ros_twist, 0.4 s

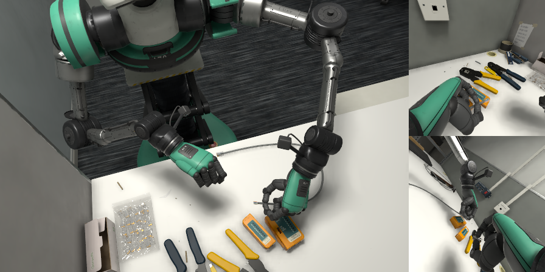R 548 58 109, 48 23 -84, 59 63 51, 0, tips 18 36 106, 19 54 107, 6 45 63, -10 43 56, -22 42 51. L 625 163 72, -20 -58 -79, -97 22 9, 0, tips 18 -37 107, 19 -51 108, 7 -45 62, -10 -43 55, -22 -42 51. Camera 842 19 791, -54 6 -84, 24 97 -9

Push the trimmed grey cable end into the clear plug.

right_twist: {linear: {x: 0.044, y: -0.009, z: 0.068}, angular: {x: 0.08, y: -0.65, z: -0.26}}
right_gripper: {position: 0.000}
right_thumb: {thumb_x: 0.003, thumb_y: 0.017, thumb_z: -0.011}
right_index: {index_x: 0.003, index_y: -0.015, index_z: -0.012}
right_middle: {middle_x: 0.000, middle_y: 0.000, middle_z: 0.000}
right_ring: {ring_x: 0.000, ring_y: 0.000, ring_z: 0.000}
right_little: {little_x: 0.000, little_y: 0.000, little_z: 0.000}
left_twist: {linear: {x: -0.034, y: -0.039, z: 0.071}, angular: {x: -0.36, y: 0.19, z: 0.00}}
left_gripper: {position: 0.000}
left_thumb: {thumb_x: 0.000, thumb_y: 0.000, thumb_z: 0.000}
left_index: {index_x: 0.000, index_y: 0.000, index_z: 0.000}
left_middle: {middle_x: 0.000, middle_y: 0.000, middle_z: 0.000}
left_ring: {ring_x: 0.000, ring_y: 0.000, ring_z: 0.000}
left_little: {little_x: 0.000, little_y: 0.000, little_z: 0.000}
